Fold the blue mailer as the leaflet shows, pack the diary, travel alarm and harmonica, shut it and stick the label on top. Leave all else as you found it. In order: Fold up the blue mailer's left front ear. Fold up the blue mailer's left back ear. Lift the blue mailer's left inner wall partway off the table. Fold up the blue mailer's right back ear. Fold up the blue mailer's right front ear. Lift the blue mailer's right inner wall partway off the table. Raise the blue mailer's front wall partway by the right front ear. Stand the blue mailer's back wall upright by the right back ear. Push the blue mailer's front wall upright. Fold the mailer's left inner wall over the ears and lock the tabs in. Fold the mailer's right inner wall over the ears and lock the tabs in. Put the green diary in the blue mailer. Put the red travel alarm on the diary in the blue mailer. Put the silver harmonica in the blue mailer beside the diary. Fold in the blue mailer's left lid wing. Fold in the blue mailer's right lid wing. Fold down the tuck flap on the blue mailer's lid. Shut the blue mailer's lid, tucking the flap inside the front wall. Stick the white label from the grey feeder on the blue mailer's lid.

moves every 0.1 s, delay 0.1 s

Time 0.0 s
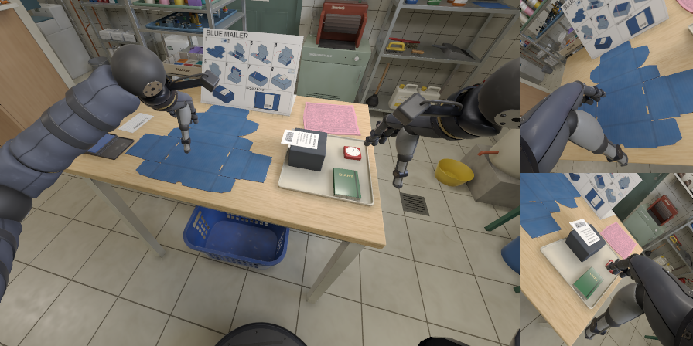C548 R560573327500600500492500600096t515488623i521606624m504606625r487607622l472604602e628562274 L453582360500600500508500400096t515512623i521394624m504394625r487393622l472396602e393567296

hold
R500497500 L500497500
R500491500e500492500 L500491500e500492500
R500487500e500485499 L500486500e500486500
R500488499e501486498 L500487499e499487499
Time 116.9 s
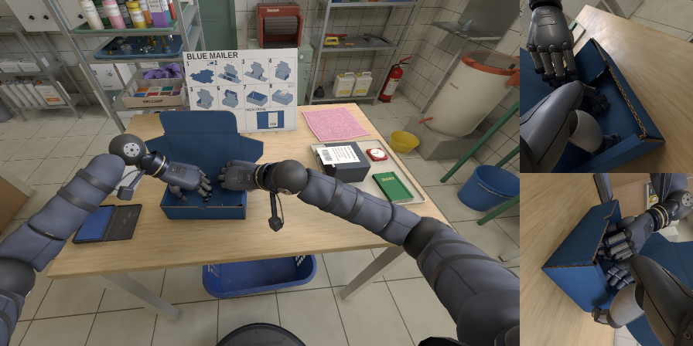C548 R483619349492578562401489500049t515515624i521580625m504579625r487579622l473580609e584603298 L449628342501600510400501501046t515484624i521422625m504423625r487422622l472420609e387596275

Ri500498500
Ri500498500
R500502502500500499500t500505500i500500501m500495500r500495500l500494500
R500503503501500498500i500501500
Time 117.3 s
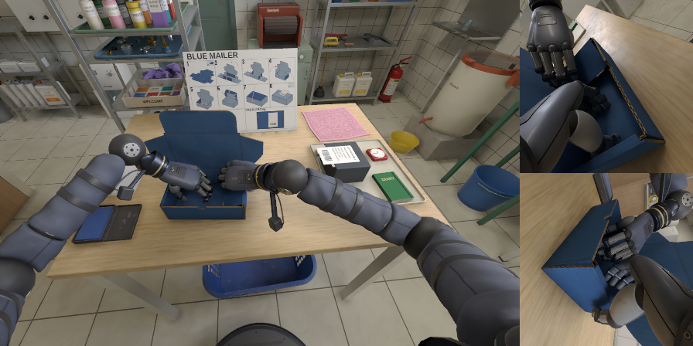C548 R483619349492578561401489500049t515515624i521579625m504579625r487579622l473580609e584603298 L449628342501600510400501501046t515484624i521422625m504423625r487422622l472420609e387596275

R500503503501500498500r500495500 Li500494501
R500504503500500497500t500504500m500495500r500494500l500495500
R500504503500500497500t500499500r500494500l500495500
R501504503501500497500m500496500r500494500l500495500 Li500494500
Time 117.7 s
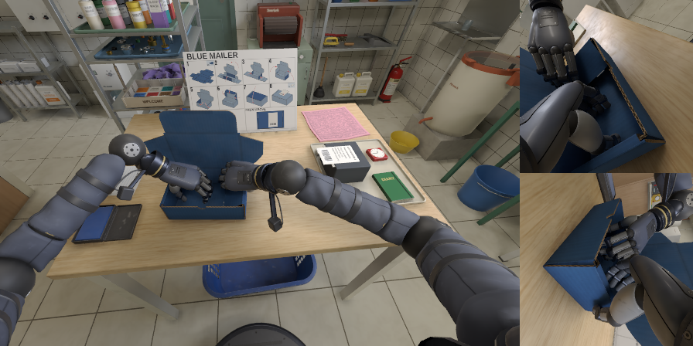C548 R483620350494578562400492500042t515519624i521580625m504573625r487573622l473574609e583602299 L449628342501600510400501501046t515484624i521422626m504423625r487422622l472420609e387596275

R501504503t500503499i500498500m501500500r500501500l500501500
R501504503500500498500t500508499i500496500m501500500
R501505502 Li499495501
R501504502500500498500i500496500m500498499
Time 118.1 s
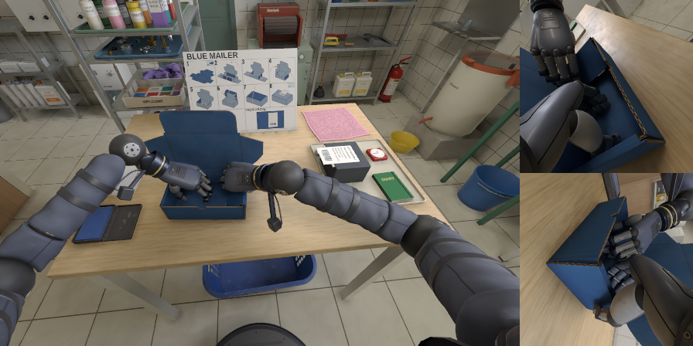C548 R483621350497578563400495500039t515521624i521579625m504571625r487570622l473572609e582602299 L449628342501600510400501501046t515484624i521422625m504423625r487422622l472420609e387596275

R501504502t501506499i500495500m500496499r500499500l500499500
R501504502499500498500t502507499i500495500m500495499r500498500
R502504502t502508499i500494500
R502503502500500499500t502509498i500495499m500496499r500498500l500498500
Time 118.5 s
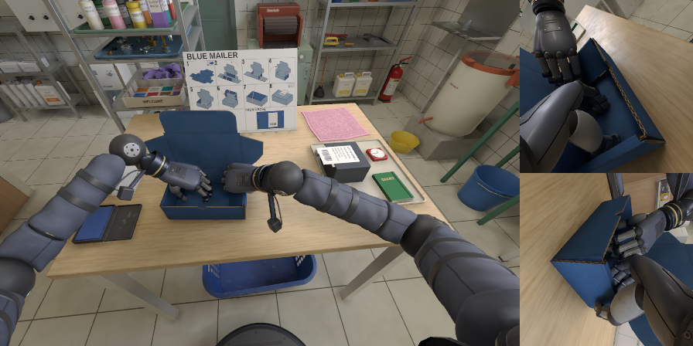C548 R484622350499578563400498500033t515525623i521576625m504569625r487570622l473572609e582602299 L449628342501600510400501501046t515484624i521423625m504423625r487422622l472420609e387596275

R502503501500500499500t502510498i500494499m500495499r500498500
R502503501t501510498i500494499m500495499r500498500l499497500
R502503502t502510498i500494499m500494499
R502503502t502510498i500494499m500494499r500498500l500498500
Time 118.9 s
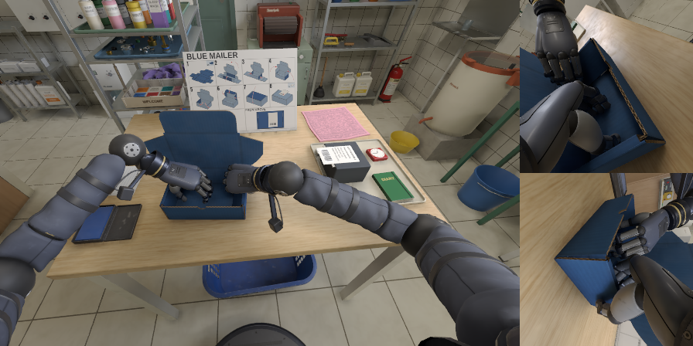C548 R485623350500578563400499500025t515529623i521572625m504566624r487568622l473570609e583602299 L449628342501600510400501501046t515484624i521423625m504423625r487422622l472420609e387596275

R502503502500501499500t503511498i500494499m500494499r500498500l500498500
R502503501t503512497i500494499m500494498r500497500l500498500
Rt503512497i500494499m500492498l500497500 Lt501497501
R502502502t503513496i500493498m500491497r500497500
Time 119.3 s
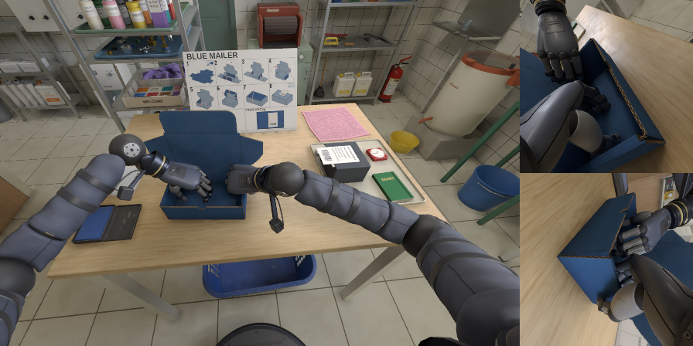C548 R486623350501577563400500501018t515534623i521568624m504564625r487565622l472567609e583602299 L449628342501600510400501501046t515484624i521423625m504423625r487422622l472420609e387597275

Rt504514495i500492498l500498500 Li500495500
R501503502t504516495i500491498m501490496l500498500 Lt501498500
R501503502499500500500t504516494i500490498m501489496
Rt504518494r500499500 Lt500499499
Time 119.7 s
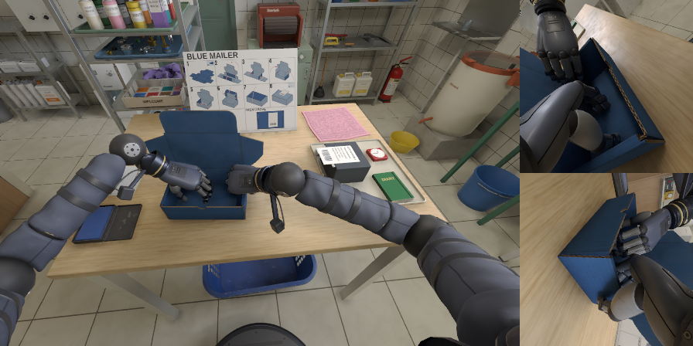C548 R486623350500577563400500501017t515534623i521568624m504564625r488562622l472564609e584602299 L449628342500600510400500501045t515483625i521422625m504423625r487422622l472420609e387596275

Rt504519493i499489497m500488496 Li500496501
R501502502t504520493i499488497
R501501502t504522491i500487496m500487495r500499500l500499500 Li500496501
R501500502498500500500 Li500496501
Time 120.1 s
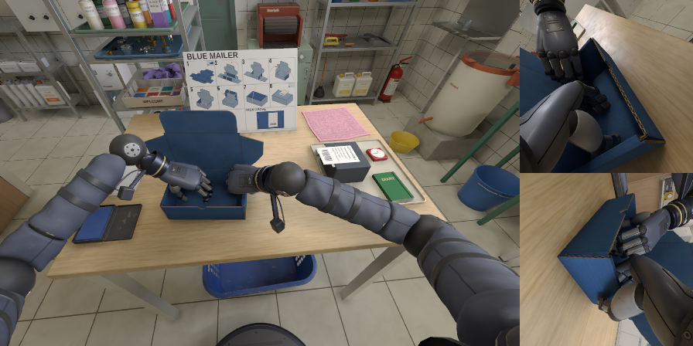C548 R486623350500578563400500500016t515534623i520567625m504564625r488562622l473563609e584602299 L449628342501600510400501501046t515484624i521422625m504423625r487422622l472420609e387596275

R501499502t505524490i500486496m501486494
R501497502498500500500t505525490r500499499
R501496502497501500500t505526489i499485495m501486494r500498499l500499500
R500495502t504527488m501486494r500498500 Lt500498500
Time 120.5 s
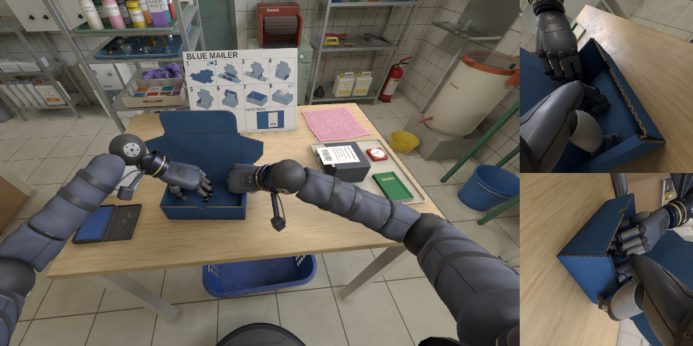C548 R486623350500579561400500500013t516536623i521565624m504562625r488561622l473563609e584601299 L449628342501600510400501501046t515484624i521423625m504423625r487422622l472420609e387596275

R499494501499500501500t504527488i499487496m501486495r500497500l500498500
R497494500499500501500t503526487i500492498m500488495l500498500
Rt503528486i500491497m500487494r501495498l500498500
Rt503529485i500490496m500486494r501494498l500497500
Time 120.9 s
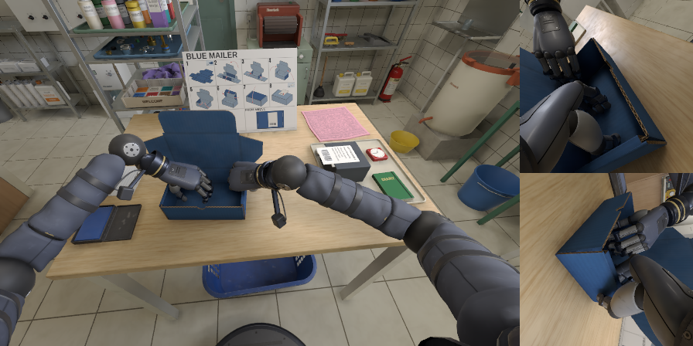C548 R487622350501581559400500501004t517539623i520558623m505558624r487559622l473561609e583600300 L449628342501600509400501501045t515483624i521423625m504423625r487422622l472420609e387596275

Rt503530485
Rm501486494r500496498 Li499495501
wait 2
R498499500504500500500 Li499494500
R498502500508500500500 Lt500499500
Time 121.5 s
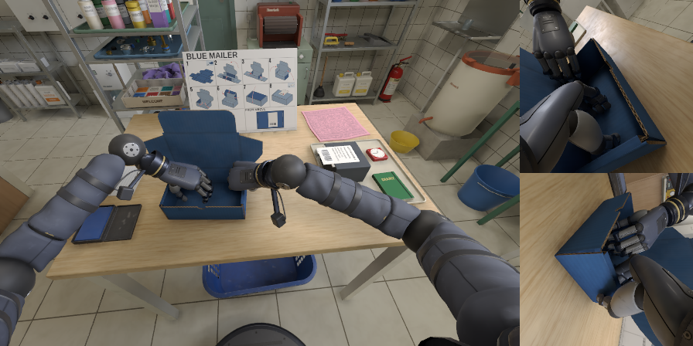C548 R487622350501581558400500501004t517539623i521557623m504557625r488558621l473558609e583600300 L449628342502600509400502501045t515483624i521424625m504423625r487422622l472420609e387596275

R498504499510500501500t502531484i499491497m501486493 Lt500500501
R498506498511500501500
R498508498512500501500 Lt501501500
R498511499512500500500 Li500495501
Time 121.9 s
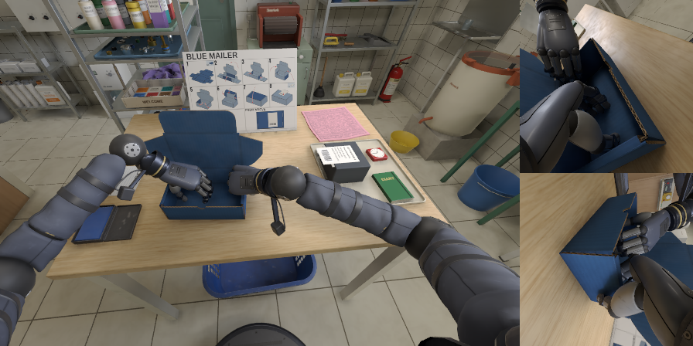C548 R486623350500572569400500500003t516539623i520557623m504557625r487558621l473558609e584603297 L449628342500600510400500501045t515483625i521423625m504423625r487422622l472420609e387596275

R498512499510500500500
R498513500509500500500
R498514500508500500500 Li500494501
R499514500507500499500
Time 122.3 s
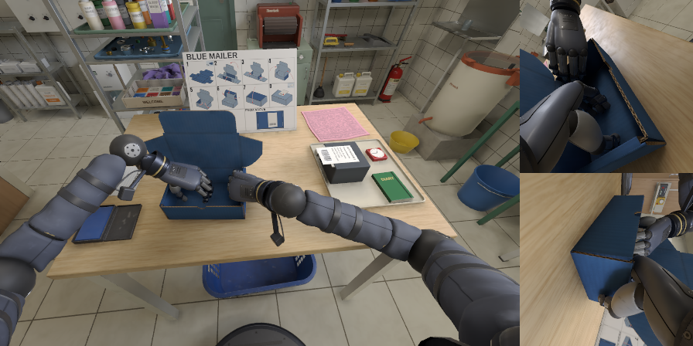C548 R486623351500560580400499500003t514539623i520557623m504557625r487558621l473558609e585607293 L449628343501600510400501501045t514484624i520423625m504423625r487422622l472420609e387597276

Rt506532483i500488495m500489494
R498514501503500499500
Li501493502
R499514501 Lt502501501
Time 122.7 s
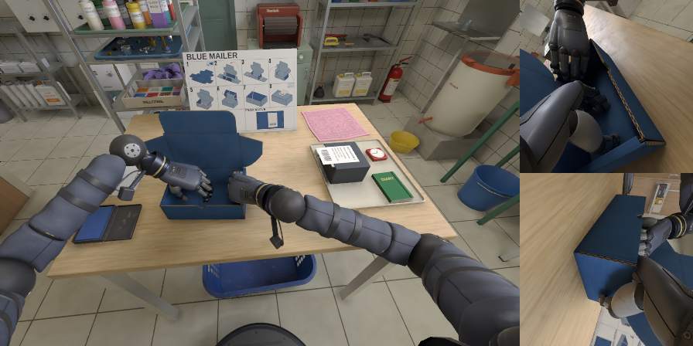C548 R486624351501558582400499501004t514539623i520557623m504558625r487558621l473558609e585609292 L449628343501600510400501501045t514484624i520423625m504423625r487422622l472420609e387597276

R499513501503499499500t504525489i500491497m501492496r500497499
R499509502496499499500t501509497i500497499m500497499r500499500 Lt500500501
R499505503489499499500t500499500i500501500m500501500r500501500l500501500 Lt499500500i501492500
R499499504485500500500t501498500i500502500m500502500r500502500l500503500
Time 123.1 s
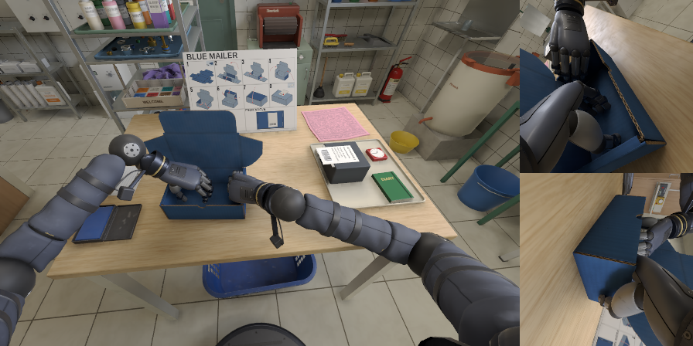C548 R486624350500561579400500501004t513538623i520557623m504558626r487558621l473558609e585607293 L449628343501599510400501501046t516484625i521424626m504423625r487422622l472420609e387597276

R499493505483500500500t502498500i500503500m500504500r500504500l500504500 Lt499500499
R499487504484500500500t501497500i500504500m500505500r500505500l500505500
R499483503486500500500t501486500i500514502m500513500r500510500l499513500 Li501493500
R499477502490500500500t501484500i501513502r500510500l499513500
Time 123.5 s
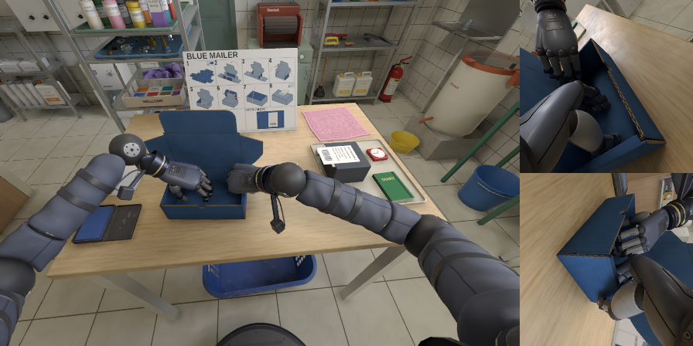C548 R486621350501578563400500501012t514534623i520560623m504562626r487562621l473562609e584601299 L449628342501600510400501501046t516483624i521423626m504423625r487422622l472420609e387596275

R499471501492500500500t501488501i501508502r500508500l500510500
R497468495486500500500t500497501 Lt498501500
R495470490480500500500 L500508500
R496481492485500500500t500502500 L500499499
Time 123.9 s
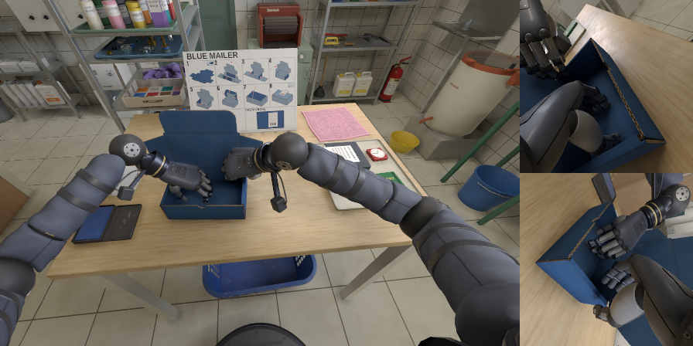C548 R486610349500587549400500501038t515520624i521572626m504573626r487572621l472575609e580593306 L449628342501600510400501501046t516483624i521422625m504423625r487422622l472420609e387596275

L501489498i500494501
L502479498t500501501i500498501
L501475498t501500501i499505500
L500484498t501500500i499506499
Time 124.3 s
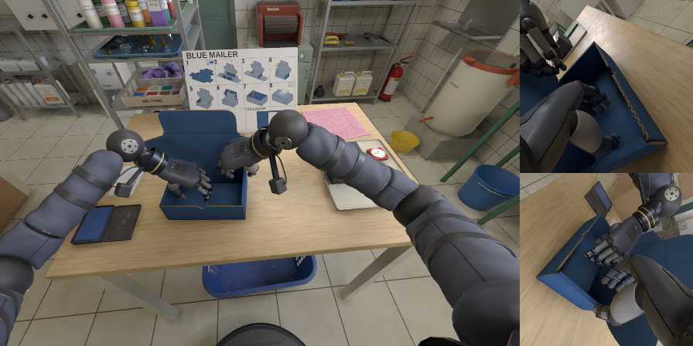C548 R485605345500593537400500501036t515521624i521572626m504573626r487573621l472575609e578590308 L450624341500600509400500501050t514484624i522416626m504423625r487422622l472420609e386595275

hold
Li500502500
hold
hold
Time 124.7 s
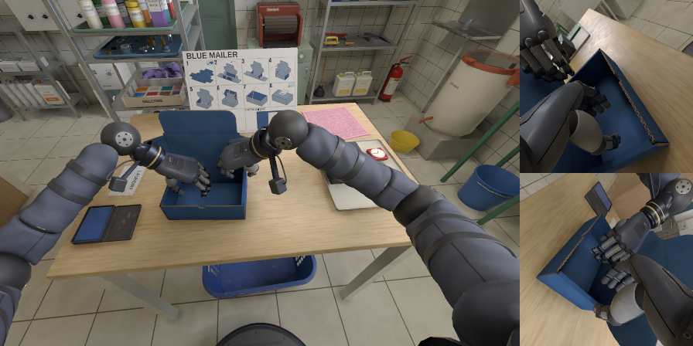C548 R485605346500593537400500501036t515521624i521572626m504573626r487573621l472575609e578590308 L449620341500600509400500501046t515484624i521422625m504423625r487422622l472420609e386593276

hold
R500500499 L500500499
R500500498 L500499498
hold
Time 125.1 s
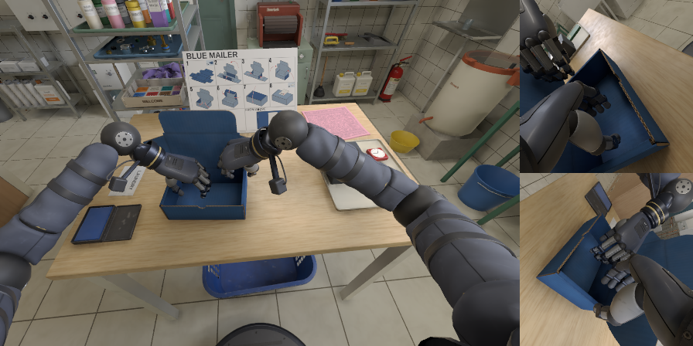C548 R485605346500593537400500501036t515521624i521572626m504573626r487573621l472575609e578590309 L449620341500600509400500501046t515484624i521422626m504423625r487422622l472420609e386593276

hold
hold
R504498499498500500500t500499500i500501500 L500497500t500501500i500499500m500499500r500499500l501499500
R522489494487498500500t500491500i500509500m500508500r500509500l500509500 L496481498t500505500i500495500m500495500r500495500l501495500
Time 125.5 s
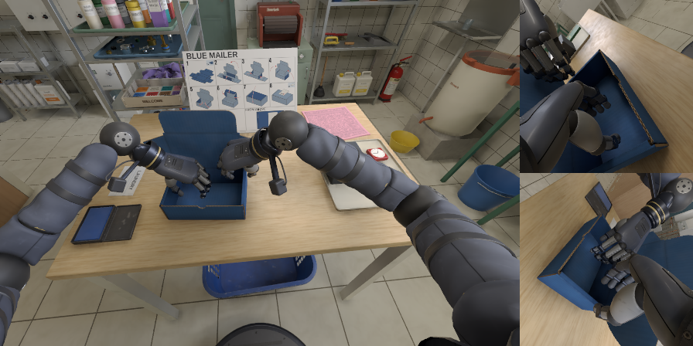C548 R485605345500593537400500501036t515521624i521572626m504573626r487573621l472575609e578590308 L449620340500600509400500501046t515484624i521422626m504423625r487422622l472420609e386593276

R542480489476497500500t500483500i500517500m500517500r500515501l500514500 L492463496
R555477487474496500500t500476500i500524499m500520500r501520501l500519497 L489458495500499500500l500497500
R561481489478496499500t500479500i500520500m500520500r500518500l500515496 L486464494498498499500
R563490495487496499500r500514499l500510496 L478473494493493497500
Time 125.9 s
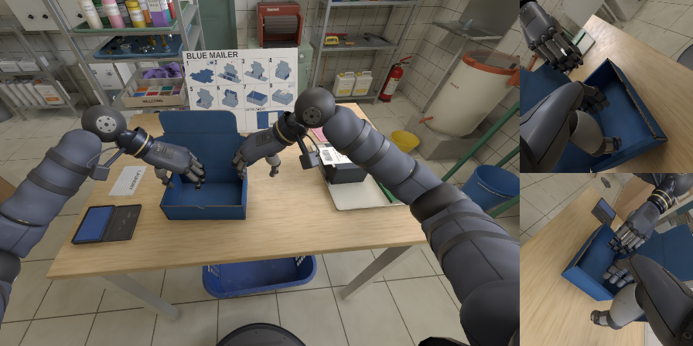C548 R500599340499599511400500497067t515506625i521589626m504588626r487587622l472590609e587586307 L446607339500600509400500501055t515488624i521418626m504418625r487418622l473415609e383589277

R563497500495496500500i500504500l500506497 L469480495488486495500
R566501505498497500500 L461484498483479493500
R570501509499497499500 L456487500478474491500
R573502512500497499500 L454489502474470489500
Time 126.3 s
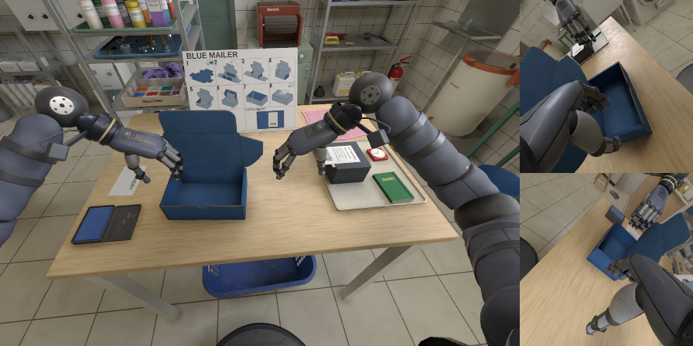C548 R527596339499600500400499492093t515493624i521601626m504600626r487601621l473598606e603583298 L434597337507600494402505481056t515489624i521418626m504418625r487418622l473415609e378584273

R573502514500497499500 L453492505472467487500
R572503515500497499500e523486480 L456495509473467486500
R570503515500497500500 L462497512476469486500
R567503514500497500500 L472499517480472486500
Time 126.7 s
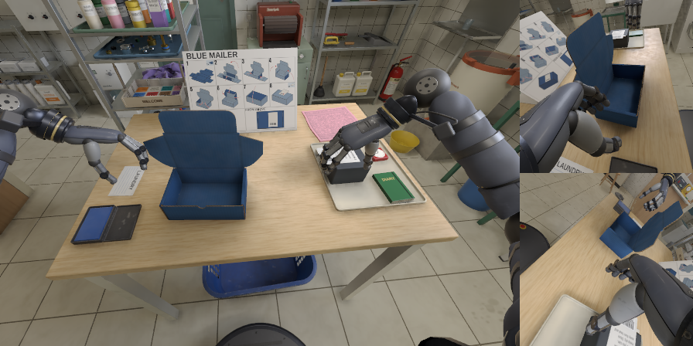C548 R557597345500600500401500487093t515493624i521601626m504600626r487601621l473598606e615578287 L416593338535587466423506436056t515489624i521418626m504418625r487418622l473415609e373581268

R563504513 L482502523484475485500
R556505512500499499500 L491507533488476483500e506507506
R549506510500499499500 L498511543492475481500e510512508
R541511506 L503514548494474480500
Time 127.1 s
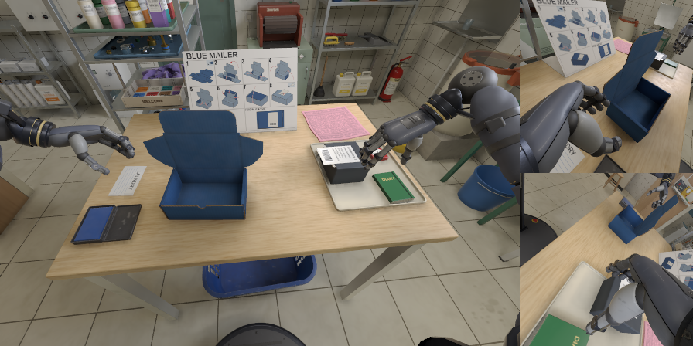C548 R584599350499600500401499485093t515493624i521601626m504600626r487601621l473598606e619574285 L408593348567566466454501411056t515489624i521418626m504418625r487418622l473415609e373582268

R534518503 L506515549496474481500
R527530501 L507513545497477483500
R520536500 L507511537497481486500
R511525499 L505507522499489492500
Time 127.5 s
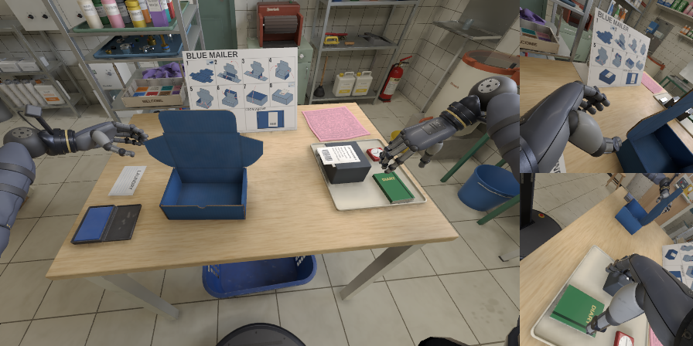C548 R600606352499600500401499484093t515493624i521601626m504600626r487601621l473598605e619574284 L411597369591541491489501401056t515489624i521418626m504418625r487418622l473415609e380589273

R503509500500500499500
L500500500501499500500
R499499499
hold
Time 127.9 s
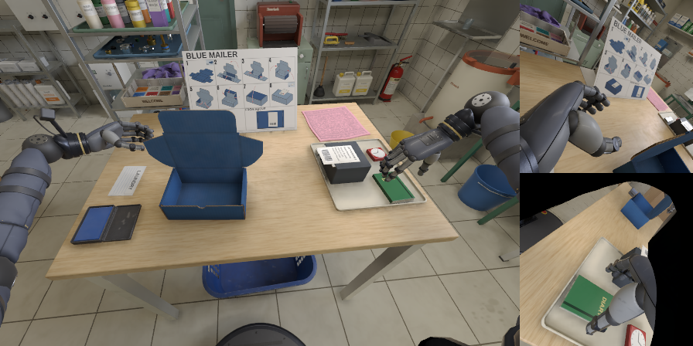C548 R602613352500600500401500484093t515493625i521601626m504600626r487601621l473598605e619576283 L412599375594534499499500400056t515489624i521418626m504418625r487418622l473415609e383592274

hold
L501499500
L501499500
hold
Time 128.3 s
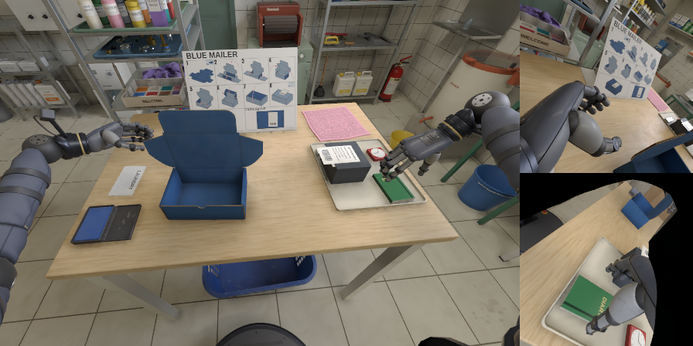C548 R602613352500600500401500484093t515493624i521601626m504600626r487601621l473599605e619576283 L412599375594534499499500400056t515489624i521418626m504418625r487418622l473415609e383592273

hold
R500510500
R501520500500499500500
R501524500
